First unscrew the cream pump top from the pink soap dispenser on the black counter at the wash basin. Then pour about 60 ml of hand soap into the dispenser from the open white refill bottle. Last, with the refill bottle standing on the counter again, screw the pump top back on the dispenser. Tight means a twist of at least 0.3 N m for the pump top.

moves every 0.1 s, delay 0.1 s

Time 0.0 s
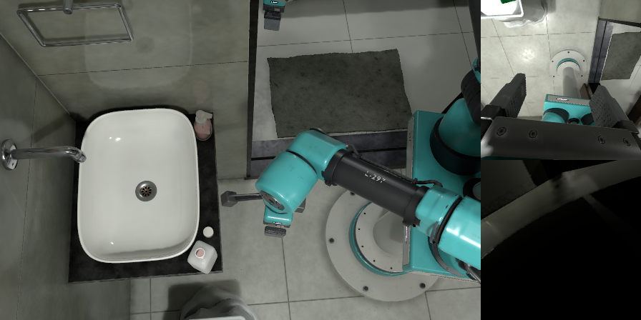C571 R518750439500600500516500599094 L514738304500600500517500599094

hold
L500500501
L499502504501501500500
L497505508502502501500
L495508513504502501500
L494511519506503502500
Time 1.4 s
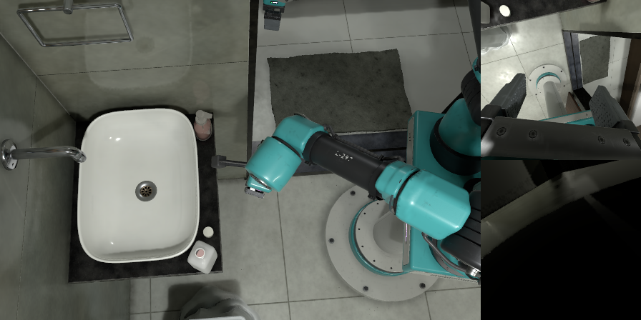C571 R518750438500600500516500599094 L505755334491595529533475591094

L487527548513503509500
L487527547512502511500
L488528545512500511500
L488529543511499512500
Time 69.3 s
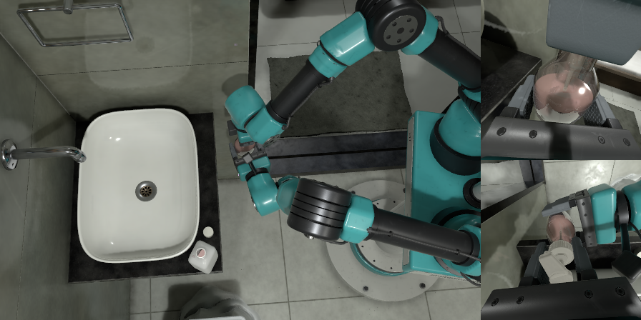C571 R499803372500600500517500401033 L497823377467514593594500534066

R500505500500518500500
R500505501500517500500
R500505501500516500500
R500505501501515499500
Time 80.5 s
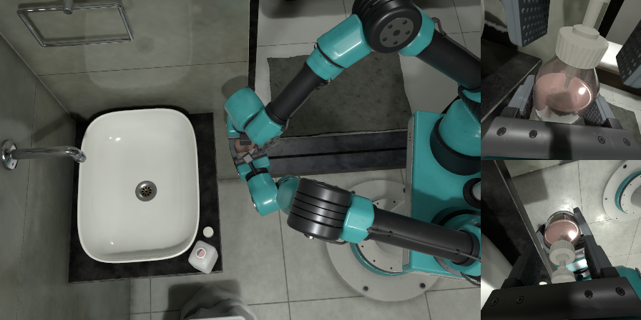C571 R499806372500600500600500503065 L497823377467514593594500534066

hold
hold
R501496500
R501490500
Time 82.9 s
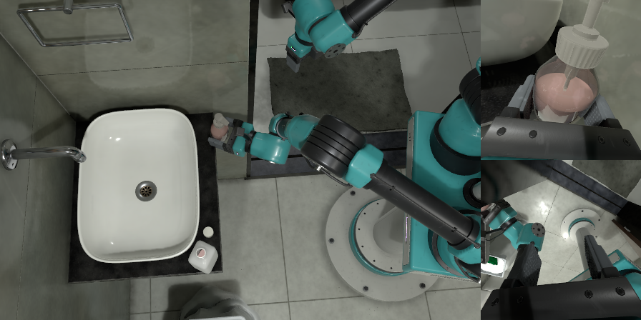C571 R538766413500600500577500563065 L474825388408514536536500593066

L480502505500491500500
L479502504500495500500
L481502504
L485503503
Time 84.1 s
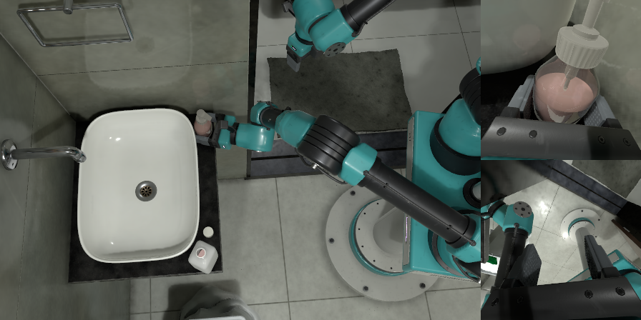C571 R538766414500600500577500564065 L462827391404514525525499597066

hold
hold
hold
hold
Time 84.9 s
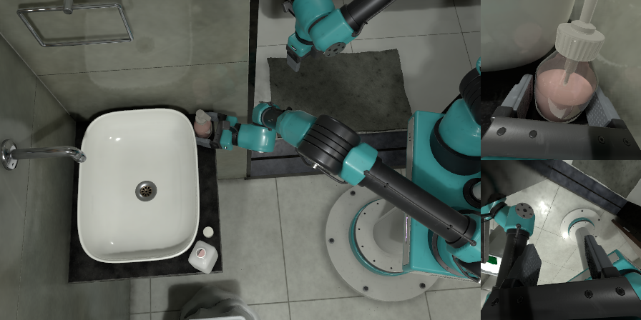C571 R538766414500600500577500564065 L464828391404514525525500597076

L521498494
L526498491
L531497488
L532494486
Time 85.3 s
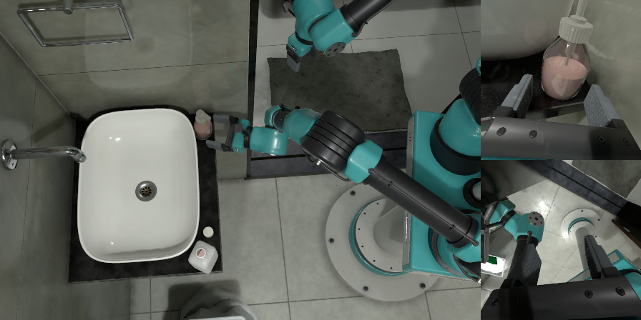C571 R538766414500600500577500564065 L474827387404514525525500597076

L531493486
L528494486
L521495489
L513497494
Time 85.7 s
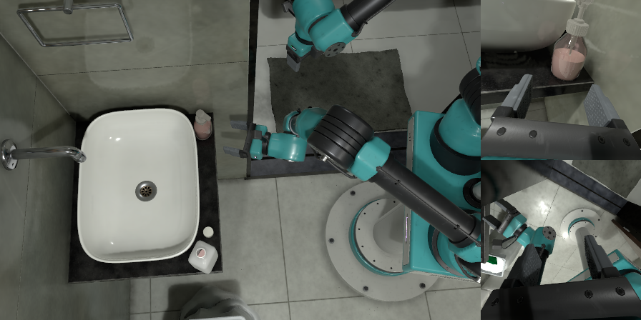C571 R538766414500600500577500564065 L487825381404514525525500597076

L505498497
L502500499
hold
hold
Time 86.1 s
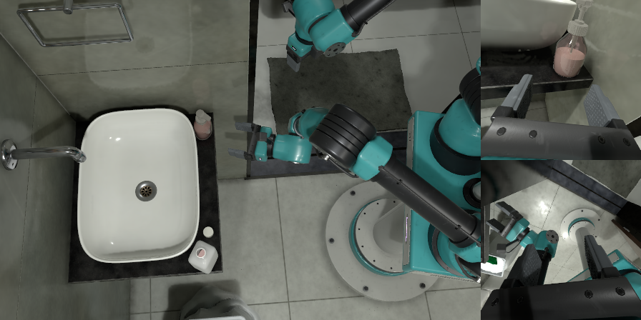C571 R538766414500600500577500564065 L489824380404514525525500597076

hold
hold
hold
hold
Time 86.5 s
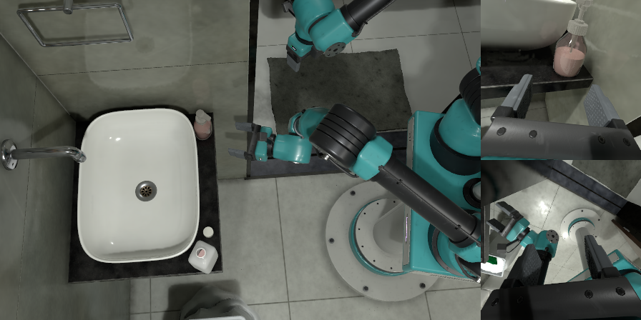C571 R538766414500600500577500564065 L489824380404514525525500597076

hold
hold
hold
hold
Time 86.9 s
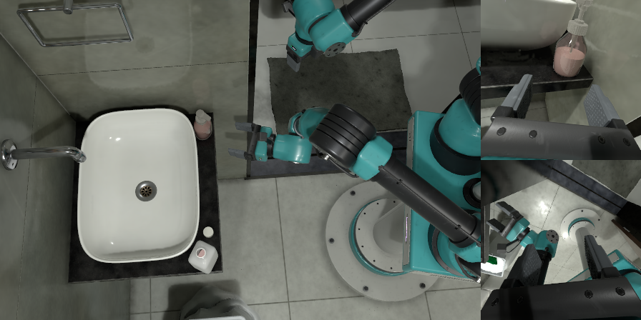C571 R538766414500600500577500564065 L489824380404514525525500597076

hold
hold
hold
hold
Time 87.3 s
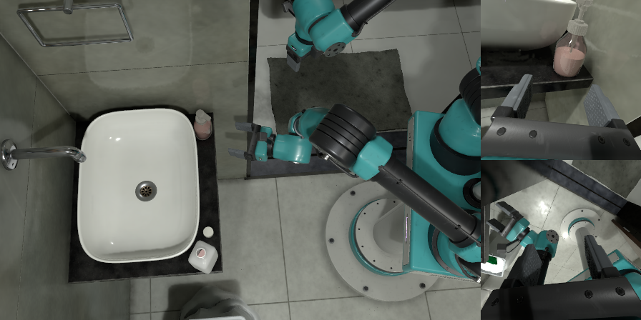C571 R538766414500600500577500564065 L489824380404514525525500597076

hold
hold
hold
hold
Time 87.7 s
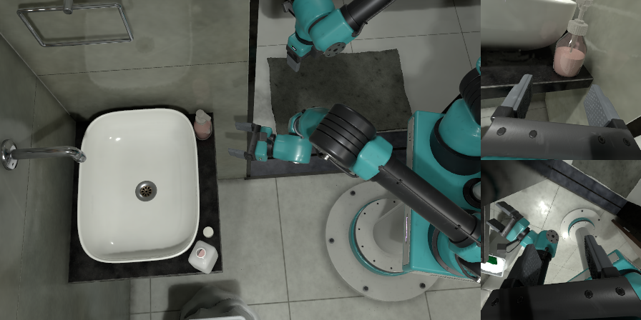C571 R538766414500600500577500564065 L489824380404514525525500597076

done
